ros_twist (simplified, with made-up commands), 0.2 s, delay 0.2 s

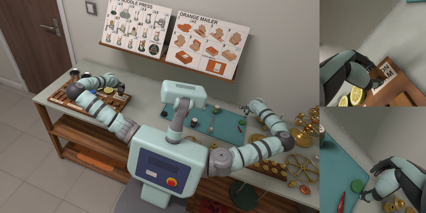R 659 -349 108, 0 0 -100, 100 -1 0, 53, tips 12 7 104, 18 72 106, 3 72 105. L 491 481 91, 0 0 -100, -100 -2 0, 23, tips 13 -22 104, 17 -58 105, 3 -58 105. Base. Camera -452 -83 1056, 68 20 -70, 36 -93 9

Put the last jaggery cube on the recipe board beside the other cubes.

right_twist: {linear: {x: 0.000, y: 0.002, z: 0.001}, angular: {x: 0.00, y: 0.00, z: 0.00}}
right_gripper: {position: 0.053}
right_thumb: {thumb_x: 0.000, thumb_y: 0.000, thumb_z: 0.000}
right_index: {index_x: 0.000, index_y: 0.000, index_z: 0.000}
right_middle: {middle_x: 0.000, middle_y: 0.000, middle_z: 0.000}
left_twist: {linear: {x: -0.003, y: 0.007, z: -0.002}, angular: {x: 0.00, y: 0.00, z: 0.00}}
left_gripper: {position: 0.008}
left_thumb: {thumb_x: 0.000, thumb_y: 0.000, thumb_z: 0.000}
left_index: {index_x: 0.000, index_y: 0.000, index_z: 0.000}
left_middle: {middle_x: 0.000, middle_y: 0.000, middle_z: 0.000}
cmd_vel: {linear: {x: 0.000, y: 0.000}, angular: {z: 0.00}}
